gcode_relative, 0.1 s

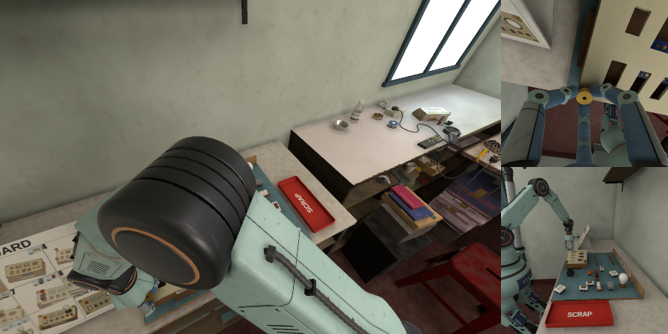R 285 400 80, 0 0 -100, -20 -98 0, 21, tips 0 -19 145, 16 9 145, -17 9 145. Base. Camera 50 180 732, 67 -26 -70, -36 -93 0

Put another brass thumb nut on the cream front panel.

G91 G1 X0.0 Y0.0 Z0.0 A0.0 B0.0 C4.0 S23.4
